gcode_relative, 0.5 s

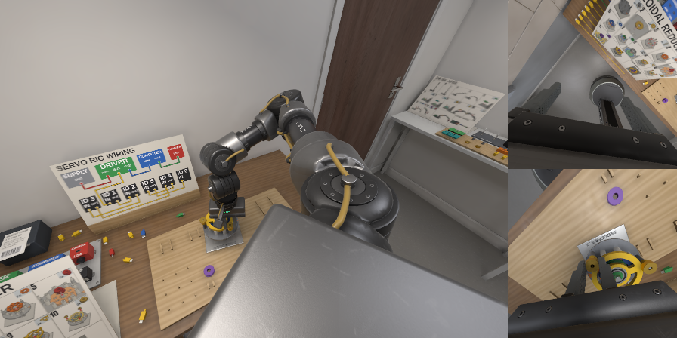R 365 -376 135, 0 0 -100, 83 56 0, 23. L 522 359 445, 0 0 -100, 0 -100 0, 110. Base. Head -60 42. Camera 92 -73 756, 37 -64 -67, -87 -50 0

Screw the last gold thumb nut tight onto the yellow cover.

T1 G91 G1 X0.1 Y0.0 Z-0.9 A0.0 B0.0 C-24.5 S13.2
